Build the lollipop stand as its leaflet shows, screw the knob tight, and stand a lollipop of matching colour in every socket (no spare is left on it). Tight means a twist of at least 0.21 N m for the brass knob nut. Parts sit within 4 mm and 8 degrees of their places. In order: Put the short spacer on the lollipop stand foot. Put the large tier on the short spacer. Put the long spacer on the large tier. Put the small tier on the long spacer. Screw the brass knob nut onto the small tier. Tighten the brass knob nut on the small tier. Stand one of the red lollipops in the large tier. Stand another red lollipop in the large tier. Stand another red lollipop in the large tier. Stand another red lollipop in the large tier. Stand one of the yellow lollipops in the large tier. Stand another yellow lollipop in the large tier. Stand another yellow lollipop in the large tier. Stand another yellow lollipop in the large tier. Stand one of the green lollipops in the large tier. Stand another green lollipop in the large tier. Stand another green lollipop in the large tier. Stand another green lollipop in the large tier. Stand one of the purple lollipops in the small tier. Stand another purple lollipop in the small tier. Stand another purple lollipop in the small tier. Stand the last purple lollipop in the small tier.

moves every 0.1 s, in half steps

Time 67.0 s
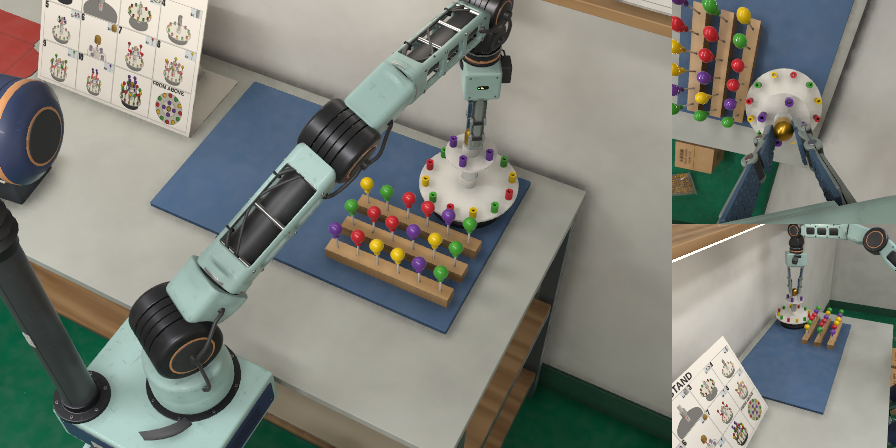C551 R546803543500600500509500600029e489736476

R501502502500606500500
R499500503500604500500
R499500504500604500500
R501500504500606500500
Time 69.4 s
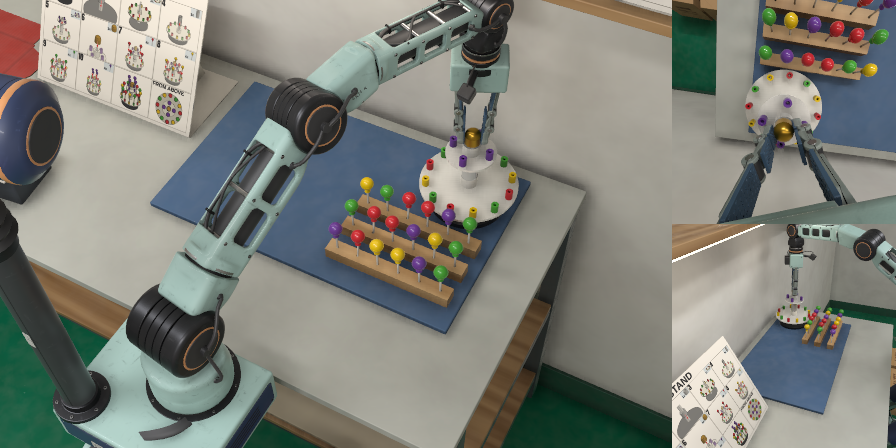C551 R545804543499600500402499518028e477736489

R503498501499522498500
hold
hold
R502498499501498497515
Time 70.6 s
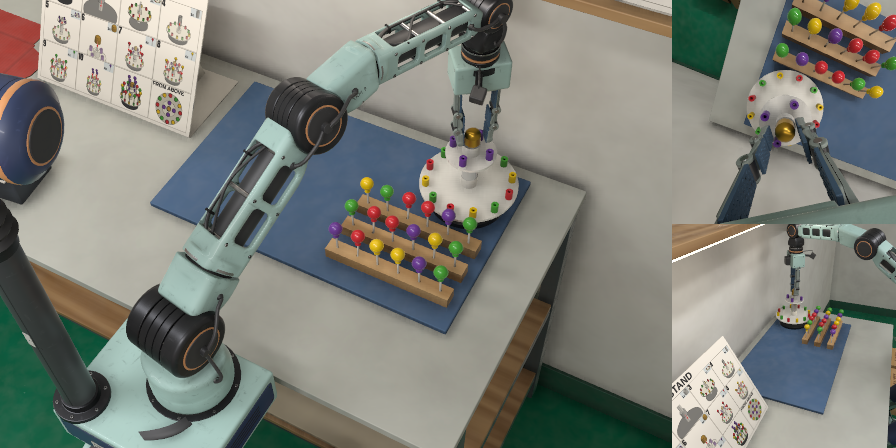C551 R546804543500600500401500486039e477735488

R500500500500394500500
R500500500500398500500
R500500500501396502500
R500502500501396502500
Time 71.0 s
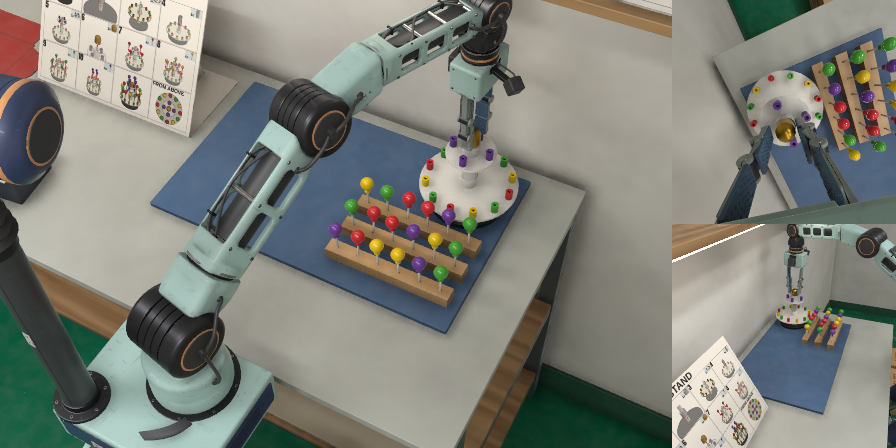C551 R546804543500600500449500414039e479735486

R500502500500396500500
R500500500500398500500
R500500500500396500500
R500500500500398500500
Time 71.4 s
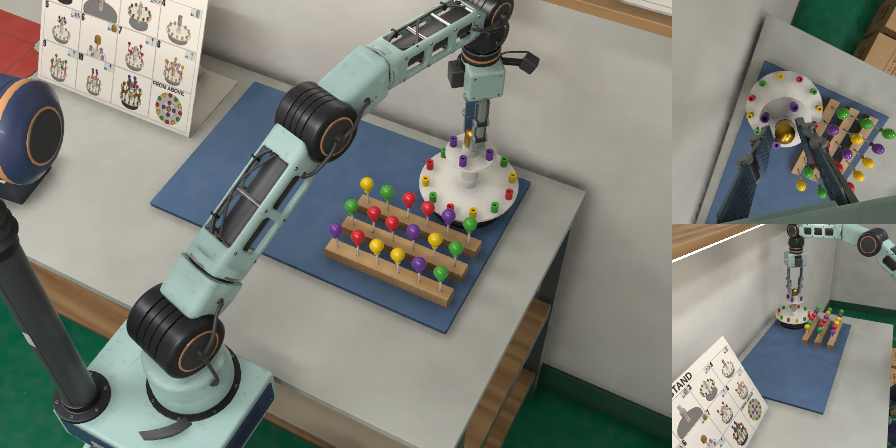C551 R546804543500600500526500403039e481734483

R500500500500398500500
R500500500498398501500
R499500498498396501500
R500500500500396500500e514500485
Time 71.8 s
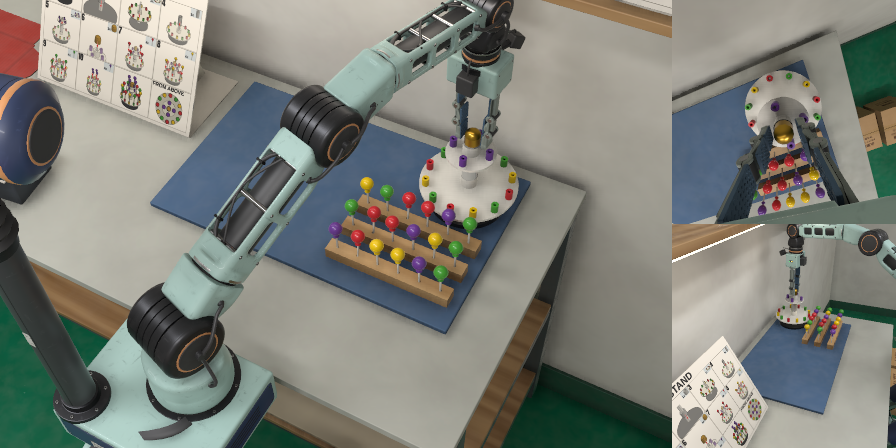C551 R546804543500600500581500441039e483735482

R500500500500396500500
R502500499500396500500
R500502500501396502500
R500500500500396500500
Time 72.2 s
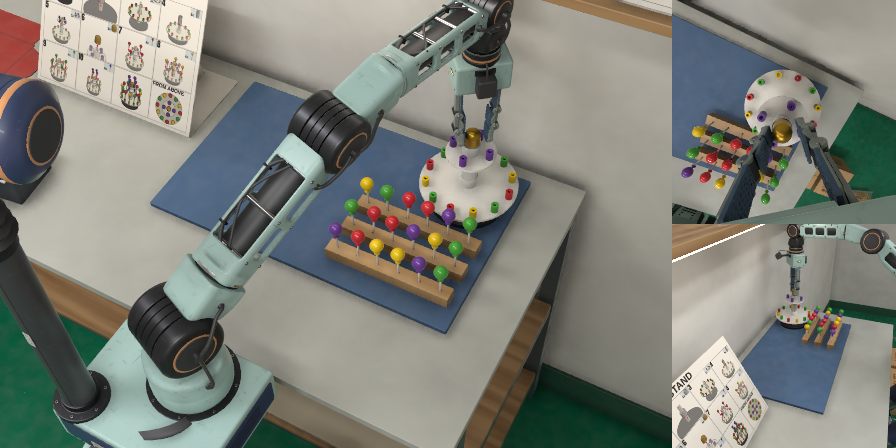C551 R546804543500600500596500526039e486735479

R500500500500396500500
R500498500500398500500
R500500500500396500500
R500500500500398500500
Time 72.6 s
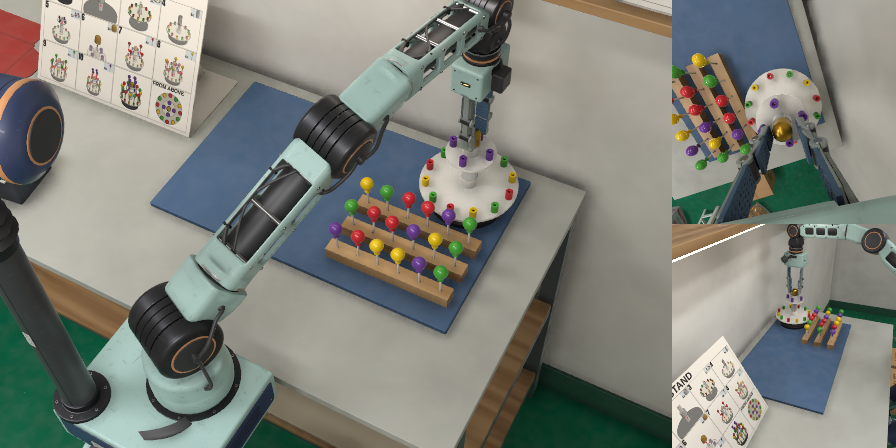C551 R546804543500600500549500587039e488736477

R500500500500396500500
R500502500500402500500
R500502500501432502500
R500500500501462502500
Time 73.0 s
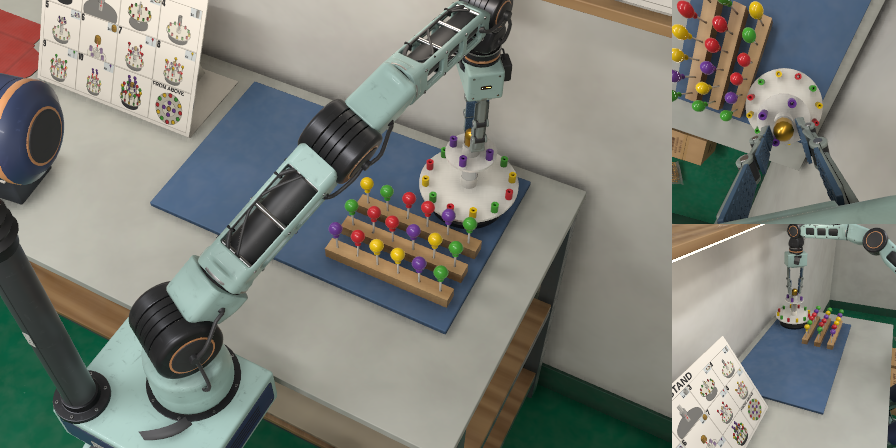C551 R546804543500600500487500599039e489737476

R500500500500484500500
hold
hold
R500500500500502500486
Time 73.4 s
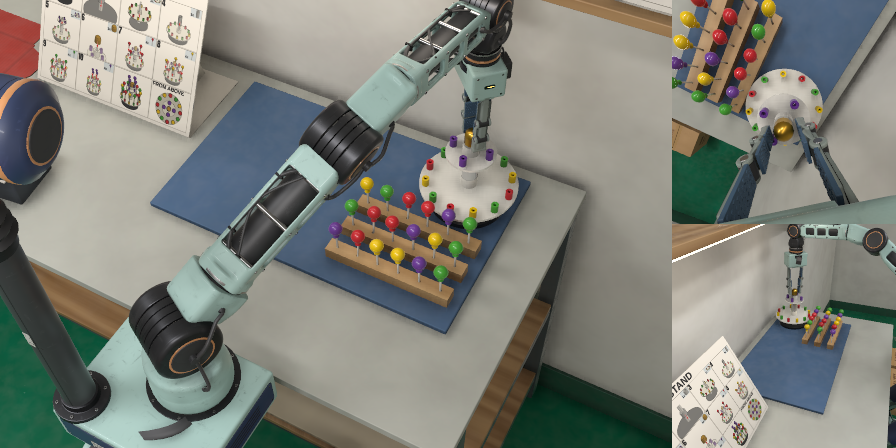C551 R546804543500600500476500597039e490737476

hold
R500500500500500500500
hold
R500500500500508500500
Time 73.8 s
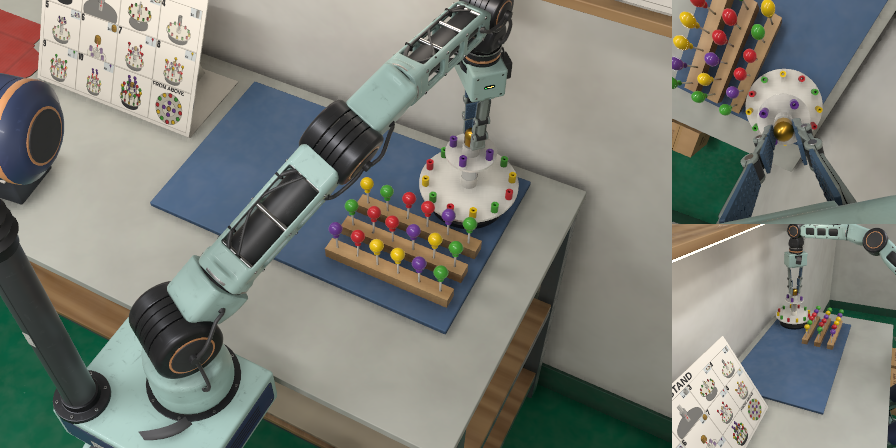C551 R546804543500600500476500597029e490737476

R500500500500544500493
R500500500500584500504
R500500500500602500500
R501500502500604500500
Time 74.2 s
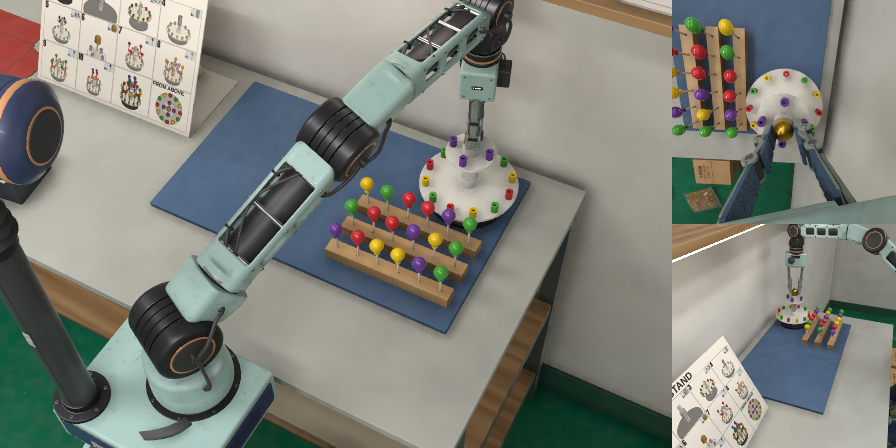C551 R546804543500600500529500596029e488736477

R501500502500604500500
R501500504499604498500
R501500504499606498500
R501500504500606500500
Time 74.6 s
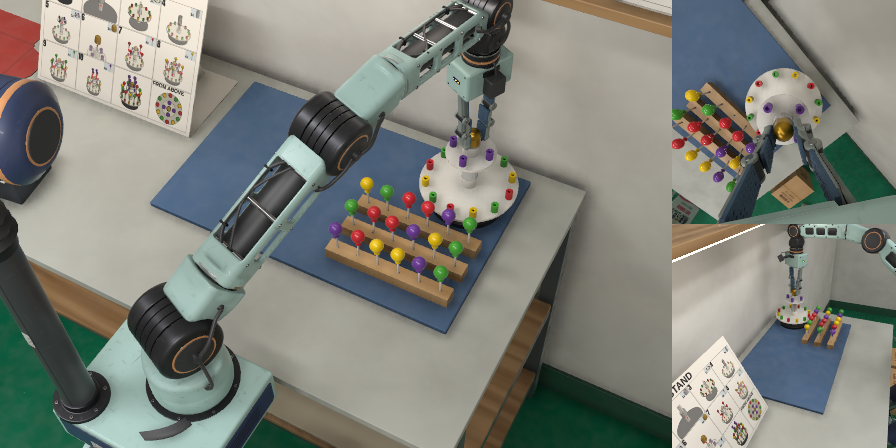C551 R546804542500600500589500546029e486735479

R502500506500606500500
R504500505500604500500
R504500505501606497500
R504500505501606497500
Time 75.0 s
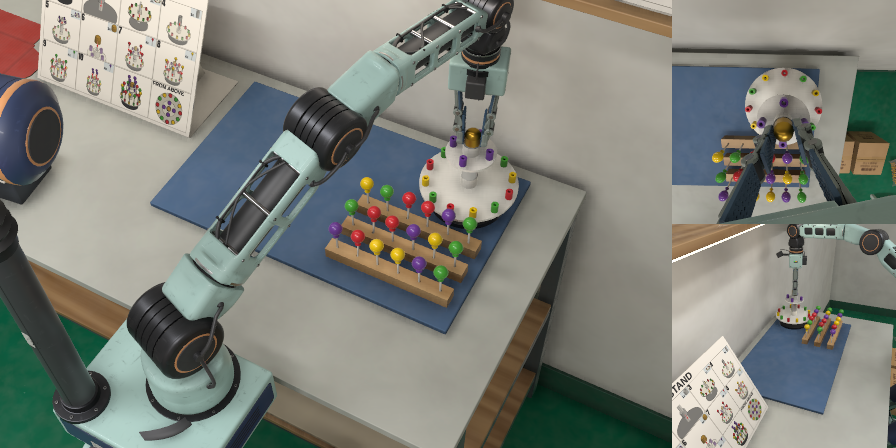C551 R545804542499600499595500468029e484735481

R506500504501606497500
R506500504501606497500
R506500504501606497500
R508500504501606497500
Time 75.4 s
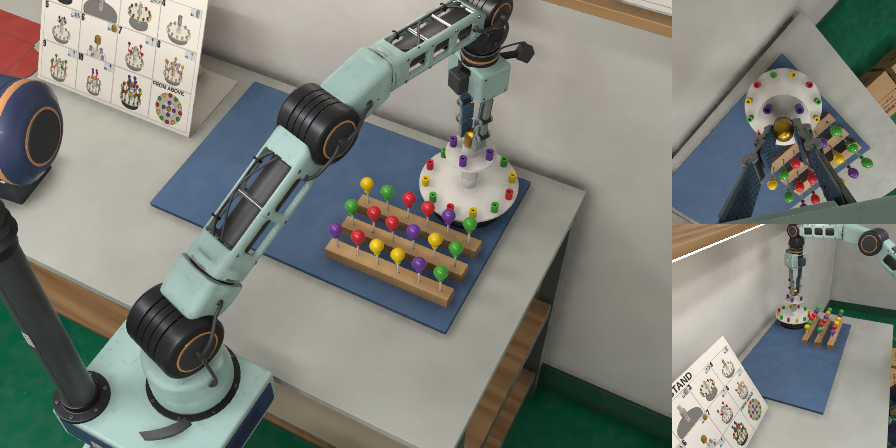C551 R545804542499600500542500409029e482734483

R508500504499606498500
R507500502499606498500
R507500502499606496500
R507500502499606496500
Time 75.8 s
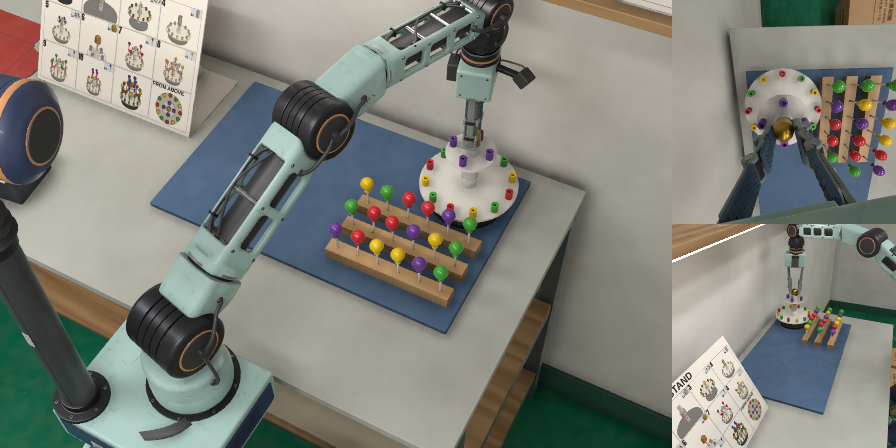C551 R545804543499600500463500407029e480735485

R506498500499604498500
R506498500499604498500
R506498500499606498500
R506498500499606498500
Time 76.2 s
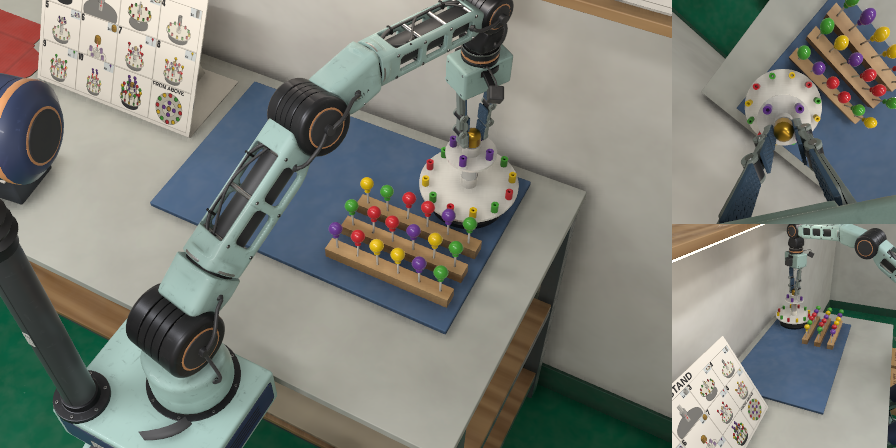C551 R545804543499600500408499461029e478735487

R504498499499606498500
R504498499499598498500
R504498499499562498500
R504498499497522499500
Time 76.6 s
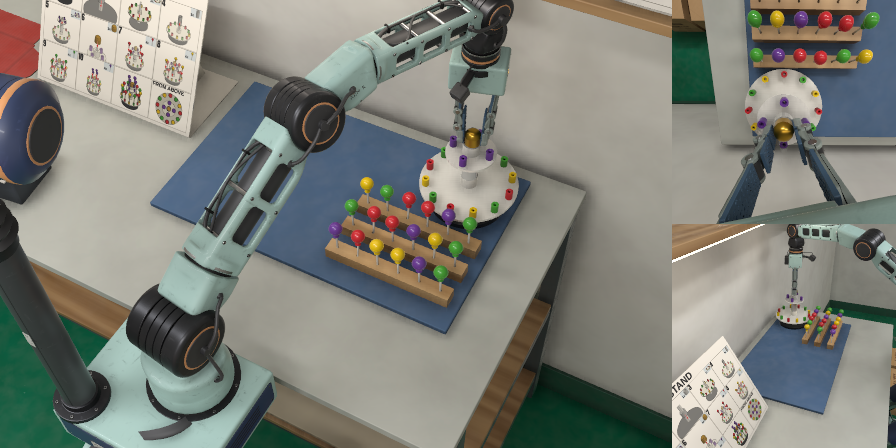C551 R545804543499600501403499524029e477736489

hold
R502498499499500498500
hold
hold
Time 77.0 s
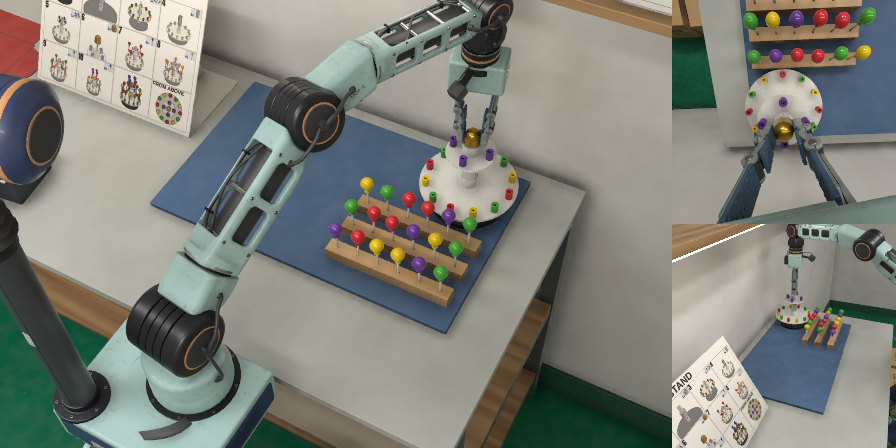C551 R546804543499600500404499528029e477736489

R502498499499498498515
R502498499499498498509
hold
R500500500
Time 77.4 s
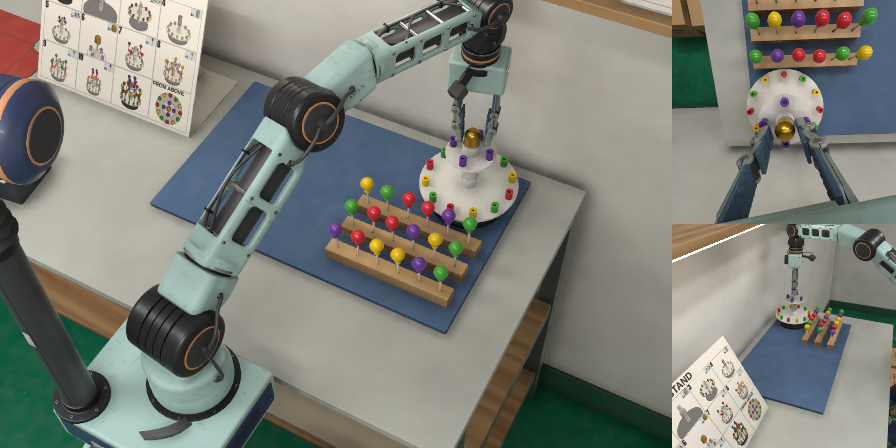C551 R546804543500600500404500528038e476736489

R500500500500492500500
R500500500500456500500
R500502500500418500500
R500502500500400500500
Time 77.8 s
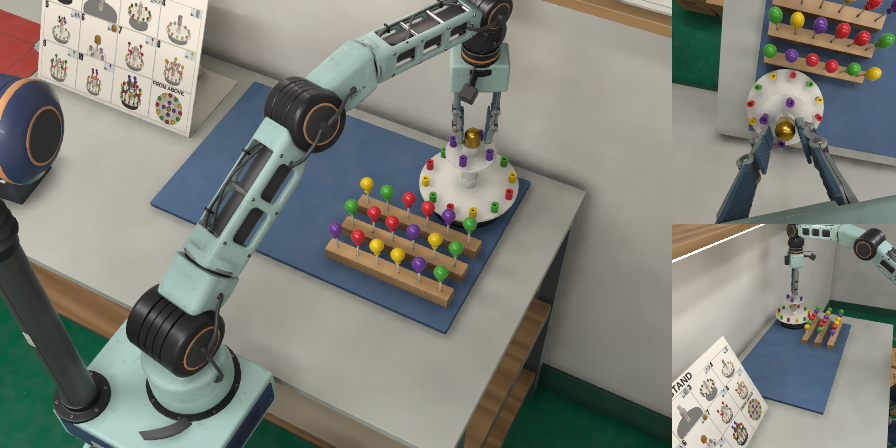C551 R546804543500600500400500496038e477735488

R500500500500396500500
R499500498498398501500
R499500498498396501500
R500500500501396502500
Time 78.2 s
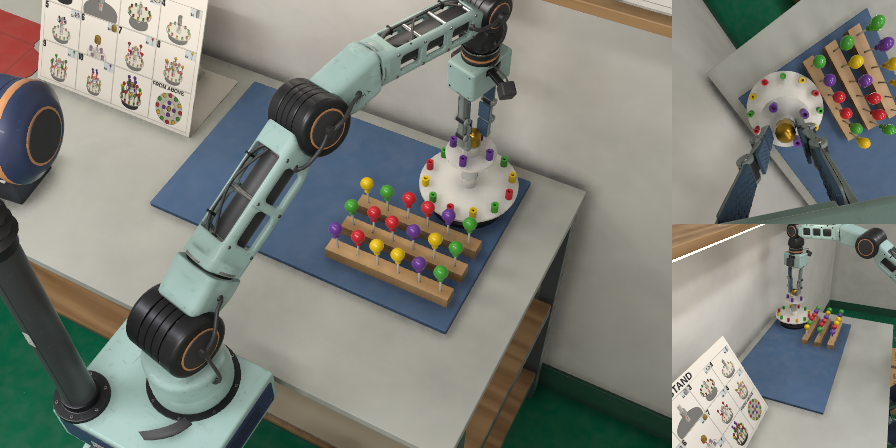C551 R546804543500600500433500426038e479735486

R500500500501396502500
R502500499500396500500e514500485
R500500500500396500500
R499500498500398500500
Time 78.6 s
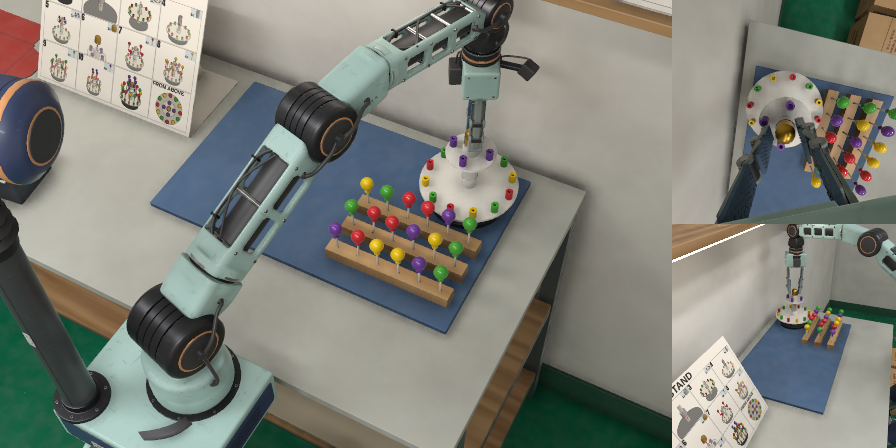C551 R546804543500600500506500400038e481735483

R500500500500396500500
R500500500500398500500
R500500500500398500500
R500500500500396500500
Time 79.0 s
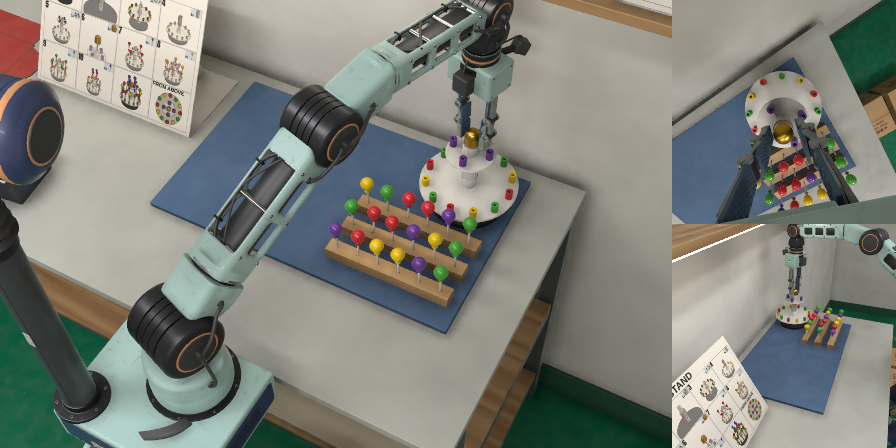C551 R546804543500600500575500434038e483734481

R500500500498398501500
R500502500498396501500
R500502500500396500500
R500500500500398500500
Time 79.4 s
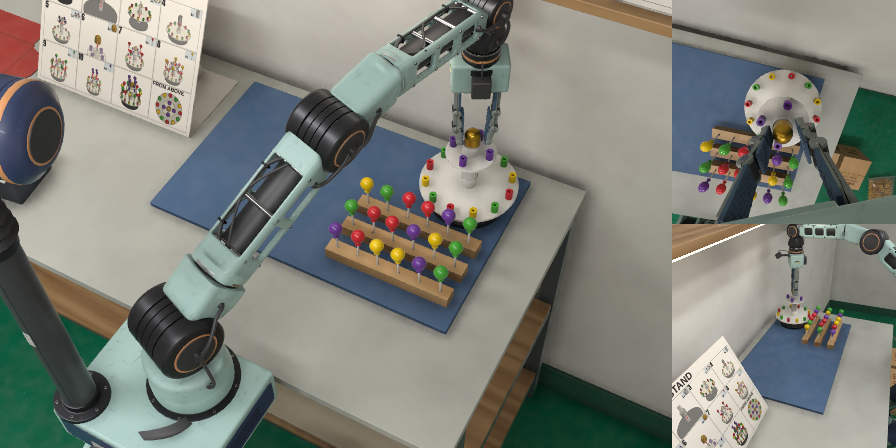C551 R546804543500600500600500508038e485735480

R500498500500398500500
R500500500500398500500
R500500500500396500500
R500500500501394502500
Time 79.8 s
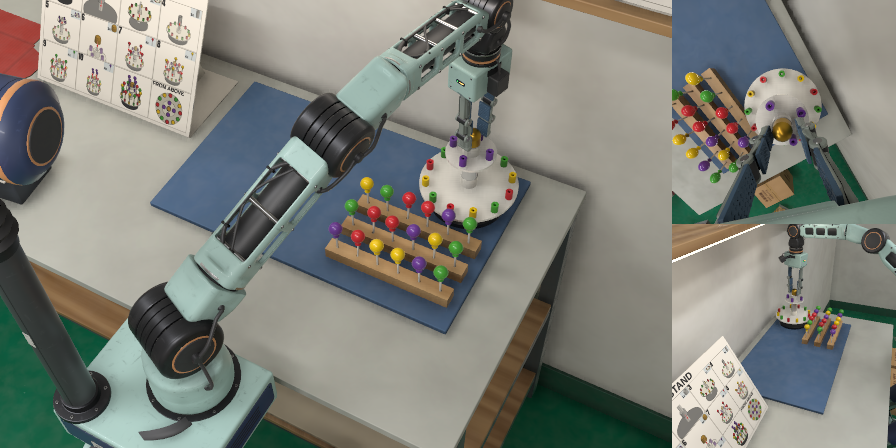C551 R546804543500600500565500576038e487735478

R500502500500396500500
R502500499500398500500
R498498501500404500500
R500502500500432500500
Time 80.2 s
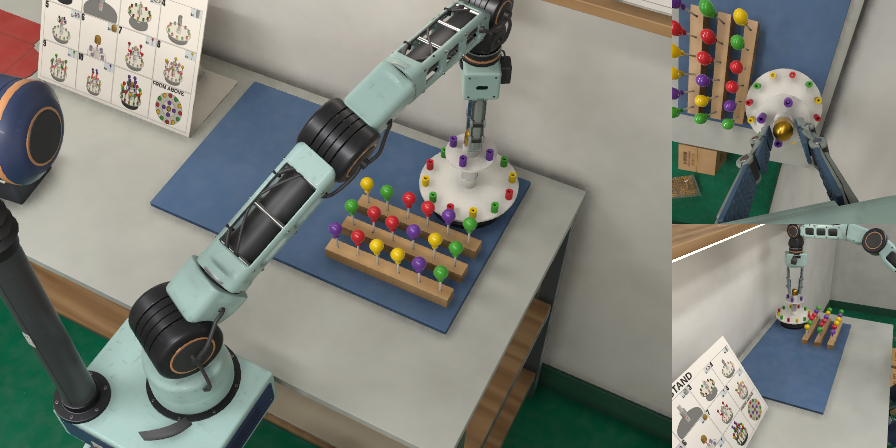C551 R546804543500600500493500600038e489736476

R500500500500462500500
hold
R500500500500496500500
hold
